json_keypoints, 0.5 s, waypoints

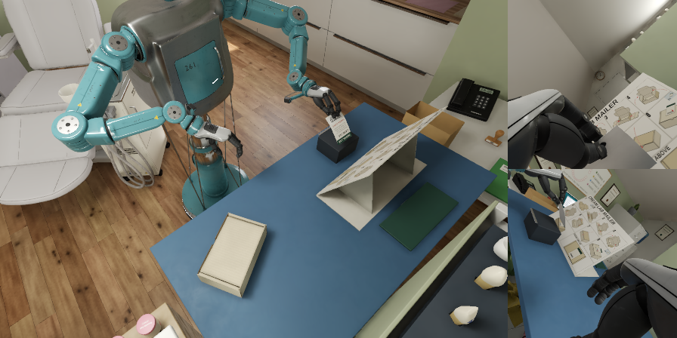R 438 -179 182, 20 10 -98, 86 46 22, 58, tips 15 10 124, 21 83 126, 5 83 125. L 613 195 186, 80 -17 -57, -56 12 -82, 0, tips 15 -40 124, 21 -50 125, 3 -51 125. Base. Camera 974 -587 898, -45 44 -77, 74 67 -6
{"right": {"points": [414.3, -191.5, 298.6, 404.2, -196.8, 172.9, 471.4, -161.0, 190.3], "thumb": [15.2, 10.3, 124.0], "index": [21.2, 83.5, 125.7], "middle": [4.5, 83.3, 125.3]}, "left": {"points": [516.8, 215.3, 254.8, 607.4, 196.3, 177.8, 618.6, 194.0, 194.2], "thumb": [14.9, -40.3, 124.2], "index": [20.9, -50.2, 125.2], "middle": [3.2, -50.6, 125.4]}, "base": [0.0, 0.0, 0.000]}

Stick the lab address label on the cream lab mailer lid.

{"right": {"points": [413.5, -193.4, 298.5, 403.9, -197.8, 172.8, 470.7, -162.4, 190.5], "thumb": [15.3, 10.4, 124.0], "index": [21.3, 83.4, 125.7], "middle": [4.6, 82.9, 125.5]}, "left": {"points": [516.8, 215.2, 254.8, 607.4, 196.3, 177.8, 618.6, 194.0, 194.2], "thumb": [17.3, -59.8, 116.4], "index": [20.2, -37.2, 119.5], "middle": [4.1, -44.3, 122.2]}, "base": [4.8, -102.0, -0.030]}
